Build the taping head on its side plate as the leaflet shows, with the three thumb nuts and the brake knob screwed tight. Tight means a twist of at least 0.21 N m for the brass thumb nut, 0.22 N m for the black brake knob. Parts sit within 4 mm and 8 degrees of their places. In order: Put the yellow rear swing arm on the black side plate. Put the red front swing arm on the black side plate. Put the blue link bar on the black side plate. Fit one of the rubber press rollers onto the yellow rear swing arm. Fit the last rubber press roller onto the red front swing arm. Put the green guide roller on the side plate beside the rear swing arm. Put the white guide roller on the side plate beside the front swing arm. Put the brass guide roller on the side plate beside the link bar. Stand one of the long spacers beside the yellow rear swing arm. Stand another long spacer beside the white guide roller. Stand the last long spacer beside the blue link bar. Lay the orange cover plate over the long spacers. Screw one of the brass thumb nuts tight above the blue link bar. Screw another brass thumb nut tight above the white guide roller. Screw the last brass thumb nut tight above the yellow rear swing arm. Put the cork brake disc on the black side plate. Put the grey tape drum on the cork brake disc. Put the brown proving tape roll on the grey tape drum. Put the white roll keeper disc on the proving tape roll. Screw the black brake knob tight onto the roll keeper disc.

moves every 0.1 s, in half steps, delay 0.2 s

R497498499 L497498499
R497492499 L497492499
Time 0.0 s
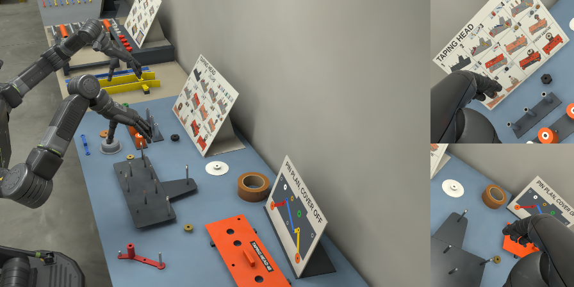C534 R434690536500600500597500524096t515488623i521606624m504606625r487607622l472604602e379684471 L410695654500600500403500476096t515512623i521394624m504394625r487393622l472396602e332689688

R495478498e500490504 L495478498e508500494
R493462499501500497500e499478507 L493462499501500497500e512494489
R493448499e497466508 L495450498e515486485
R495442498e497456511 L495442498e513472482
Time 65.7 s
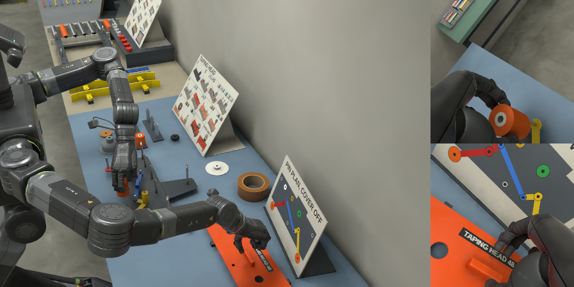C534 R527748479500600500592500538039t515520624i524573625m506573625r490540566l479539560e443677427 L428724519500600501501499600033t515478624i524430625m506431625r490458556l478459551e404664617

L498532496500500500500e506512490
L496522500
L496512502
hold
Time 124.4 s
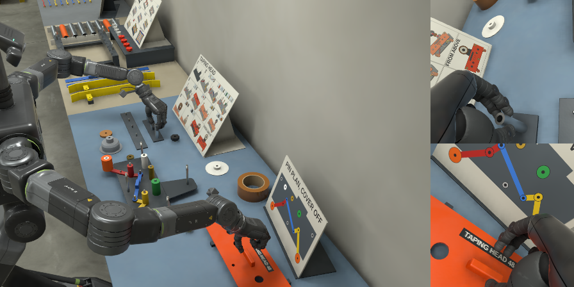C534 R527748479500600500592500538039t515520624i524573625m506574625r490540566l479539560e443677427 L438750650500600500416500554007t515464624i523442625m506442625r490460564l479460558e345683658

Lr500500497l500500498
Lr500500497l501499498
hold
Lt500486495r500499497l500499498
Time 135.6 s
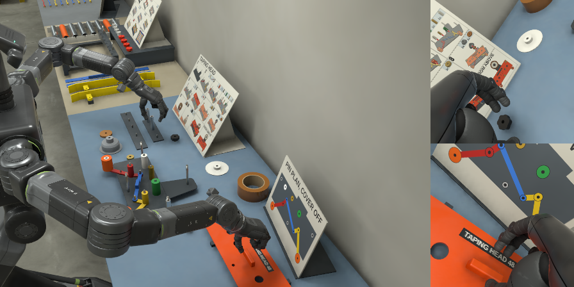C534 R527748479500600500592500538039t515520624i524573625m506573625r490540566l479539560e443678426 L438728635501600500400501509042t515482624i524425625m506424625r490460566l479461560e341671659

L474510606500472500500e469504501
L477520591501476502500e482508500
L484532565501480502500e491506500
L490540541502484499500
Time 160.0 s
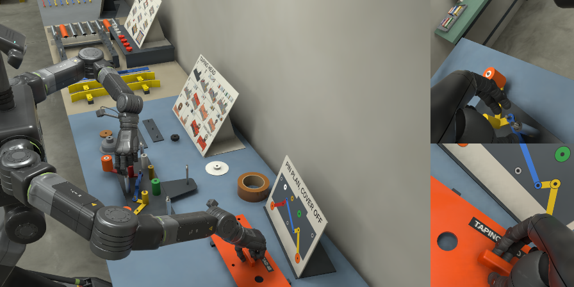C534 R527758479500600500592500538015t515530624i524560626m506560626r490540566l479539560e444682428 L423732555502600496506504600039t515480624i524427625m506426625r490462563l478460556e382674643

Rt500504499i499495499m500496499 Lr500499501l500500502
Rt501512496i499489498m500491497r500500498l500500498 L497498499l500500502
Rt502520492i498485495m499486494r500500497l501500497
Rt503523491i497485494m499487494r500500497
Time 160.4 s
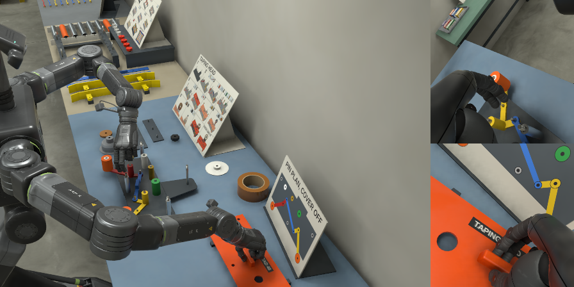C534 R527758479500600500592500538012t515533624i523560625m506560625r490540566l479539560e444682428 L423728555502600496506504600055t515488624i524418625m506418625r490460565l479460558e382673644

Rt503524490r500500497l501501497
Rr500500497 L496498502
Rr500500497l500500498
Rr500500497l500500498
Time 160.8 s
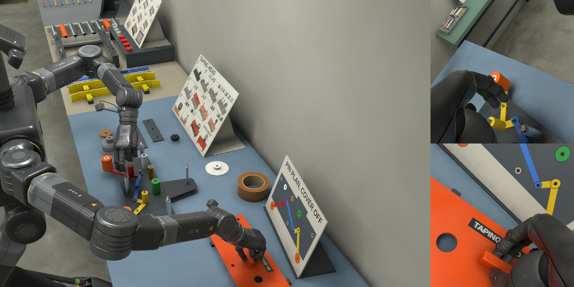C534 R527758479500600500592500538009t515533624i523557626m505557625r490540562l479539556e444682428 L423728555502600496506504600056t515488624i524418625m506417625r490460566l478460559e382673644

hold
Rr500501497l500501498
hold
Rt502524491r500497501l500500498
Rr500497502
hold
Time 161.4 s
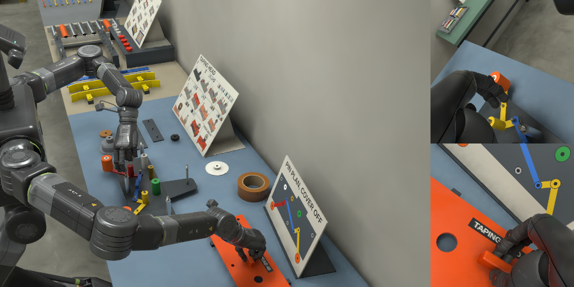C534 R527758479500600500592500538008t515534624i523557626m505557625r490540558l479540553e444682428 L423728555502600496506504600056t515488624i524418625m506417625r490460566l478460559e382673644

Rr500499501
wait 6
R497478499 L492490520500496500500
R497456499 L486480543502494499500
R499424503 L481468567502490499500
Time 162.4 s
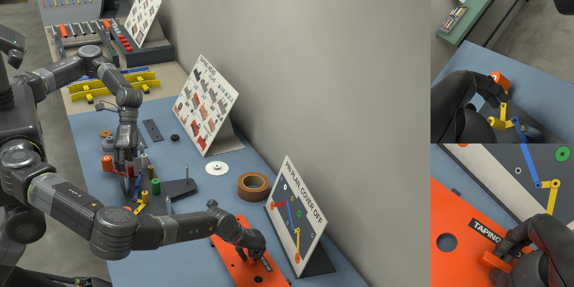C534 R527758479500600500592500538009t515534624i523557626m505557625r491537560l479540551e444682428 L423728555501600496506504600056t515488624i524418625m506417625r490460566l478460559e382673644

R497398508e492462489 L475460581503490501500e433482540
R490382512 L470454599501488502500e412482543
R478382518 L468450607501486502500e404484541
R455404539e492480489 L467448614503484501500e399488535
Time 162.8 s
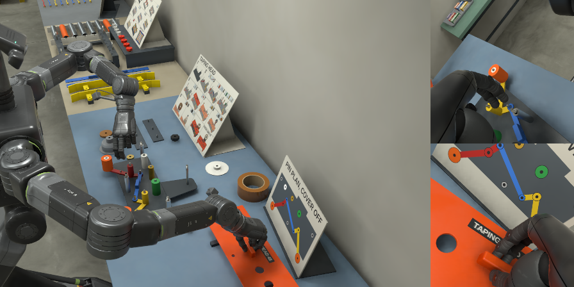C534 R527744479500600500592500538009t515533624i523557626m505557625r491537560l479540551e442678426 L420722569502600497499503600056t515488624i524418625m506417625r490460566l478460559e371671650

R434428559e489474488 L467446614504484503500e402488524
R416462573 L470450611504486503500e413494518
R410480578 L471454601504488503500e425496512
R407492582 L475458590503488501500e440500506
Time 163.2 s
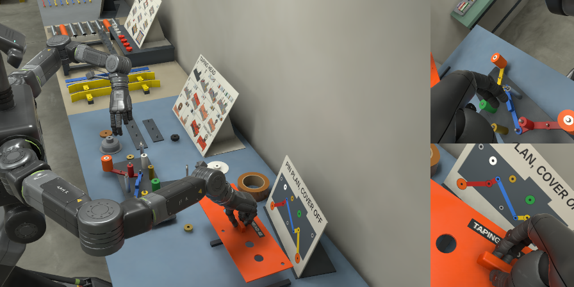C534 R517728487500600500592500538009t514533624i523557626m505557625r491537560l479540551e439672422 L413712591501600498488502599056t515488624i524418625m506417625r490460566l478460559e350668657

R409494581 L479464576503490501500e450498504
R408496579 L482470566501492502500e462498502
R407496580 L483474554501494502500
R407494580 L487478540
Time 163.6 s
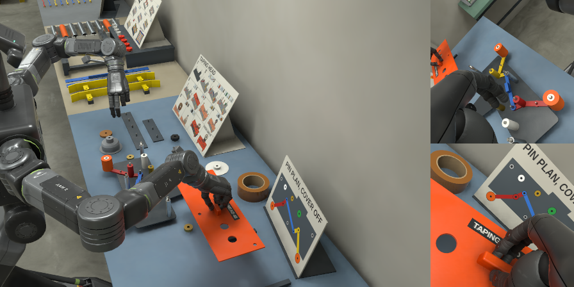C534 R499727503500600500593500538009t514533624i523557626m505557625r491537560l479540551e440670423 L409704608501600500481501598056t515488624i524418625m506417625r490460566l478460559e337668659

R407494580 L491486530
R408494579e535488558 L495492516
R410494578e537482571
R410496578 L497498499
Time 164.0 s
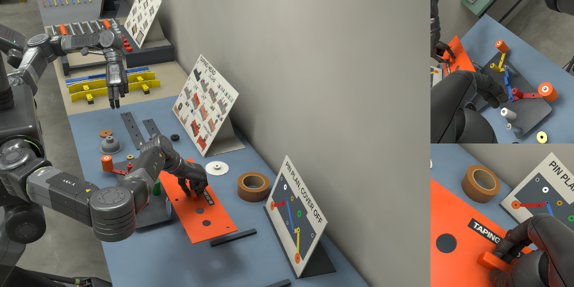C534 R483727517500600500592500538009t514533624i523557626m505557625r491537560l479540551e445669430 L407701616500600500479501598056t515488624i524418625m506417625r490460566l478460559e332668659

R408496579
R408494579
R407494578e530492610
R409494577e525492618
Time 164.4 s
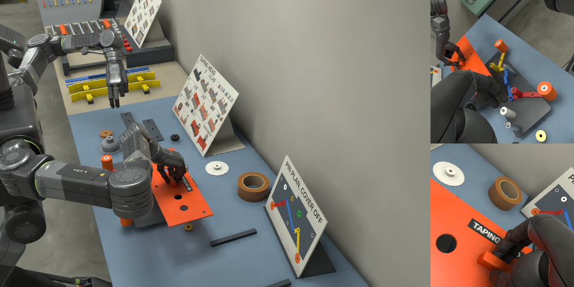C534 R463727535500600500592500538009t514533624i523557626m505557625r491537560l479540551e452667445 L407701617500600500479500598056t515488624i524418625m506417625r490460566l478460559e332668659

R414494572e516492618
R423496565e507496609
R433496557e501496597
R446500544e496500579
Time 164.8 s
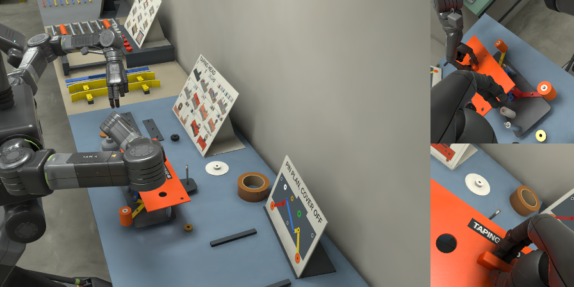C534 R446727550500600500592500538009t514533624i523557626m505557625r491537560l479540551e457666468 L407701617500600500479500598056t515488624i524418625m506417625r490460566l478460559e332668659

R458504531
R473508518
R487510509
R494506501
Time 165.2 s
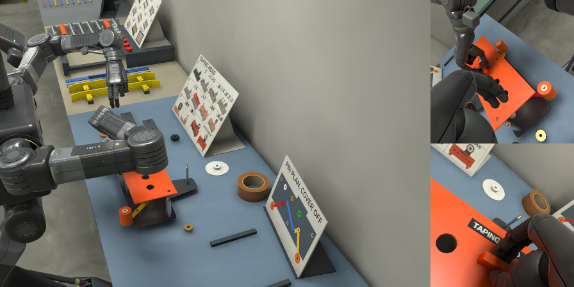C534 R436728559500600500592500538009t514533624i523557626m505557625r491537560l479540551e457666484 L407701617500600500479500598056t515488624i524418625m506417625r490460566l478460559e332667659

hold
hold
hold
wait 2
R502496495 L500496496
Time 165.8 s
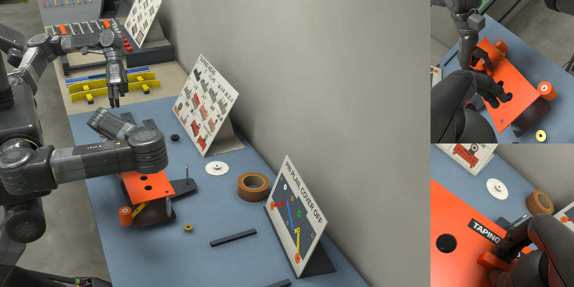C534 R435730560500600500592500538009t514533624i523557626m505557625r491537560l479540551e457668487 L407701617500600500479500598056t515488624i524418625m506417625r490460566l478460559e332667659

R501496493 L501496493
hold
hold
hold
hold
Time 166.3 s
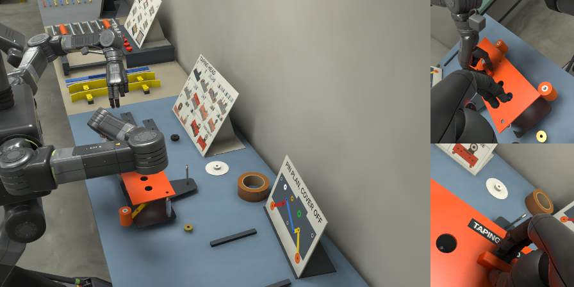C534 R435730560500600500592500538009t514533624i523557626m505557625r491537560l479540551e457668486 L407701616500600500479500598056t515488624i524418625m506417625r490460566l478460559e333667659

R499498498
R500502500501502497500
R500506500
R499508498501502497500
R501508497
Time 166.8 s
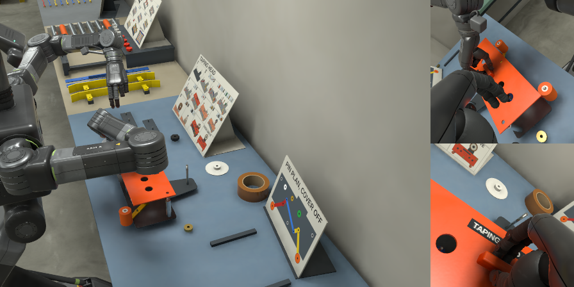C534 R435731560501600500593499538009t514533624i523557626m505557625r491537560l479540551e457668487 L407701616500600500479500598056t515488624i524418625m506417625r490460566l478460559e333667659

R500508496
R498504496
R498502496
R499502498
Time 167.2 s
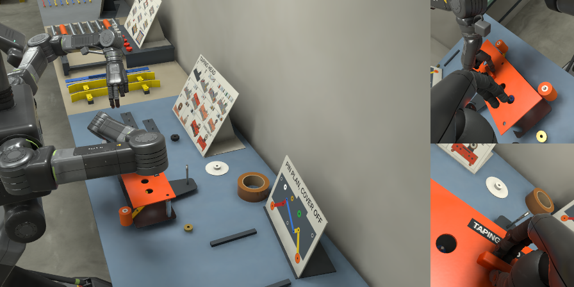C534 R435734560502600500593498537009t514533624i523557626m505557625r491537560l479540551e457670487 L407701616500600500479500598056t515488624i524418625m506417625r490460566l478460559e333667659

R499504498
R499504498
R499506498
R498506496
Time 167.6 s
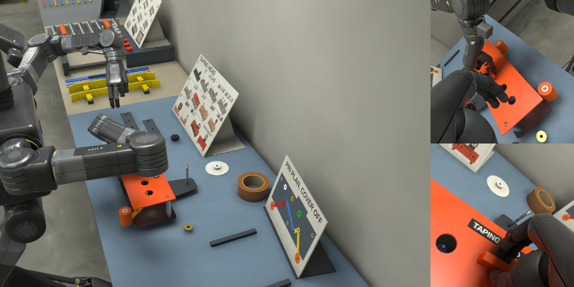C534 R435735560502600501593498537009t514533624i523557626m505557625r491537560l479540551e457671488 L407701616500600500479500598056t515488624i524418625m506417625r490460566l478460559e333667659

R498508496
R498506496
R499502498
R499498498
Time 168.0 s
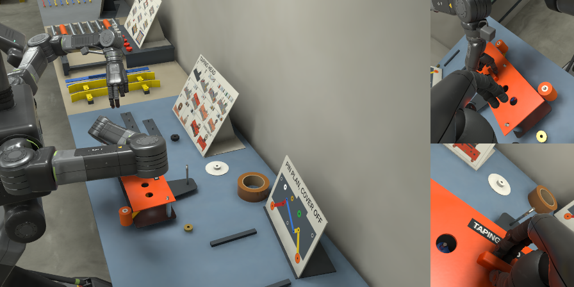C534 R435737560502600500593498537009t514533624i523557626m505557625r491537560l479540551e457673488 L407701616500600500479500598056t515488624i524418625m506417625r490460566l478460559e333667659

hold
L499498498
R499494498
hold
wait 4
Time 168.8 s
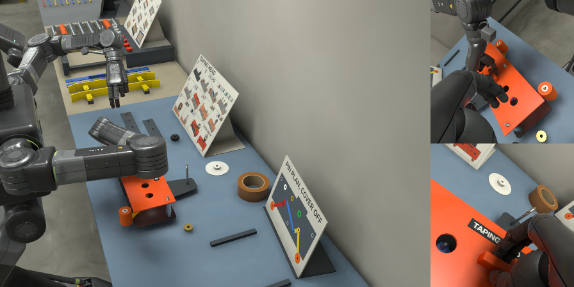C534 R435738560501600500593498537009t514533624i523557626m505557625r491537560l479540551e457673488 L407701616500600500479500598056t515488624i524418625m506417625r490460566l478460559e333667659

R498498496t501515495i499492497m500493497
R498496496t500503499i500499499m500499499
Rt500499500i500501500m500501500
R499490498t500499500i500501500m500501500
R500472496t500498500i499501500m500501500
R503452492500498500500t500498500i499502500m500502500
R516440478500490500500t500493500i500508500m500508500r500501501l500499502
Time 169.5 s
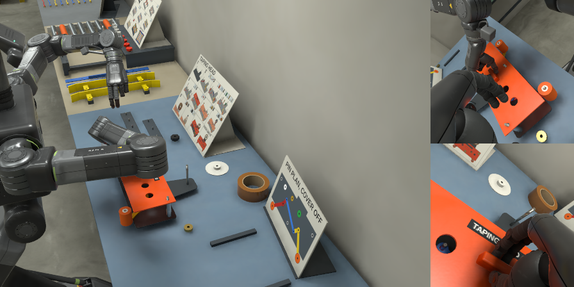C534 R435737560502600501593498537013t514531624i523559626m506559626r491537560l479540551e457673488 L407701616500600500479500598056t515488624i524418625m506417625r490460566l478460559e333667659

R533440460500478500500t501489500i501513500m500513500r500501503l500499503
R559460436498466501500t501485500i501516500m500516500l500499506
R577482415499458503500t501486500i500516500m500516500r499502504e485488328
R590496399499452503500t500491500l501500503e465502311
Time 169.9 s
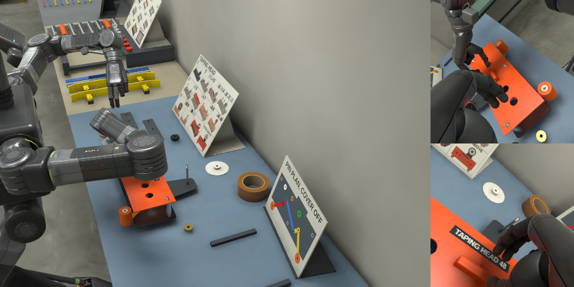C534 R438727557502600501590498543027t514525624i523566626m506567626r491538561l478539553e458667479 L407701616500600500479500598056t515488624i524418625m506417625r490460566l478460559e333667659

R590498397501450502500r500502503l501500502e445508321
R593498397500450500500r500501501e434510343
R592498400500452500500r500501501l500500502
R590506404500452500500l500500501
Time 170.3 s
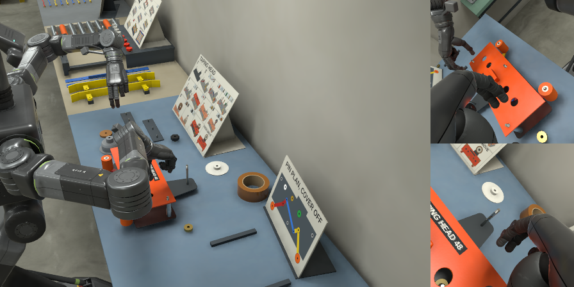C534 R457725536500600500570500572056t515511624i523582626m506583626r490540565l479539558e452667444 L407700616500600500479500598056t515488624i524418625m506417625r490460566l478460559e333667659

R584518411502452499500
R566548427501456497500
R547574448499458498500
R524584472497466499500m501500500
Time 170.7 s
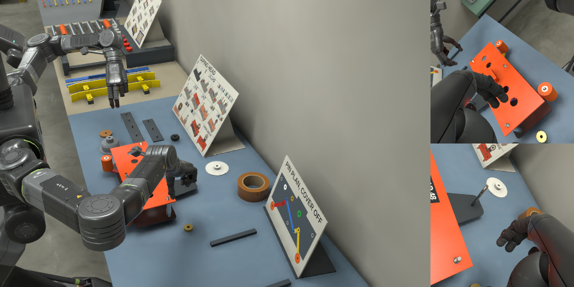C534 R475728518500600500543500590057t515511624i523582626m506583626r490540566l479539560e440670424 L407700616500600500479500598056t515488624i524418625m506417625r490460566l478460559e332667659

R509582491500474500500e512524514
R499572498500484500500
R497562499
R497546499
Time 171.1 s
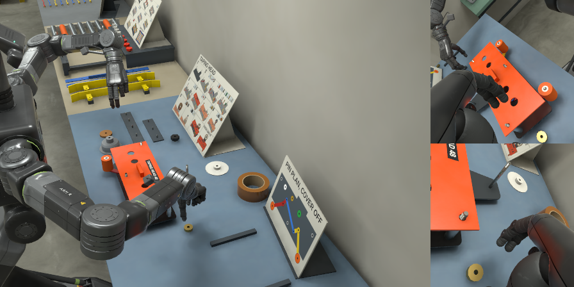C534 R479744513499600500523500597057t515511624i523582626m507583626r490540566l479539560e440676423 L407700616500600500479500598056t515488624i524418625m506417625r490460566l478460559e333667659

R499532498
R500518500
hold
hold
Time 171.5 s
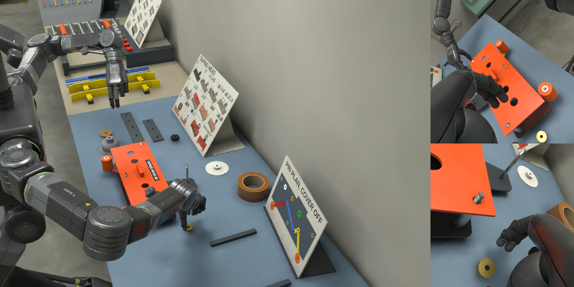C534 R479753513500600500522500598057t515511624i523582626m507583626r490540566l479539560e441679425 L407700616500600500479500598056t515488624i524418625m506417625r490460566l478460559e333667659

hold
hold
hold
L499498498
R498498501
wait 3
R500514500t500505500i501496500m500494500
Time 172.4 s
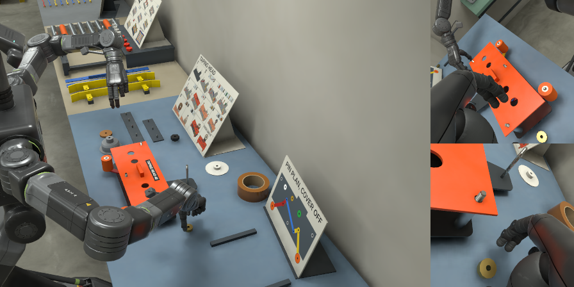C534 R479754513500600500522500598057t515511624i523582626m507583626r490540566l479539560e441679425 L407700616500600500479500598056t515488624i524418625m506417625r490460566l478460559e333667659

R498528501
R498536501t500505500i500495500m500494500
R500530500t500504500i500495500m500494500
R499522498t500504500i500494500m500494500
R499516498t500504500i500494500m500494500
